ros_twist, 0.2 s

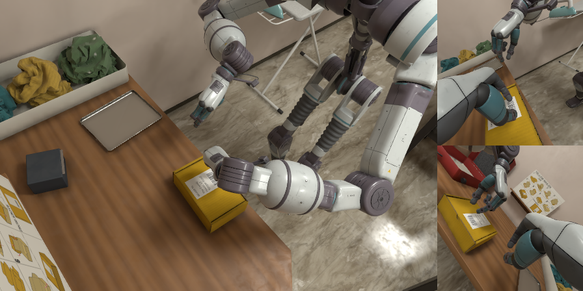R 594 -157 954, 38 -12 -92, 88 35 31, 4, tips 22 40 153, 24 76 155, 9 54 92. L 654 34 920, -20 2 -98, 7 100 0, 12, tips 21 -35 153, 23 -81 155, 9 -54 93. Base. Camera 1103 406 1895, -43 -38 -82, -76 64 10

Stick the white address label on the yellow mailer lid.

right_twist: {linear: {x: 0.000, y: 0.000, z: 0.000}, angular: {x: 0.00, y: 0.00, z: 0.00}}
right_gripper: {position: 0.004}
right_thumb: {thumb_x: 0.000, thumb_y: 0.000, thumb_z: 0.000}
right_index: {index_x: 0.000, index_y: 0.000, index_z: 0.000}
right_middle: {middle_x: 0.000, middle_y: 0.000, middle_z: 0.000}
left_twist: {linear: {x: -0.018, y: 0.184, z: 0.095}, angular: {x: -0.05, y: -0.15, z: 0.07}}
left_gripper: {position: 0.012}
left_thumb: {thumb_x: 0.000, thumb_y: 0.000, thumb_z: 0.000}
left_index: {index_x: 0.000, index_y: 0.000, index_z: 0.000}
left_middle: {middle_x: 0.000, middle_y: 0.000, middle_z: 0.000}
cmd_vel: {linear: {x: 0.000, y: 0.000}, angular: {z: 0.00}}
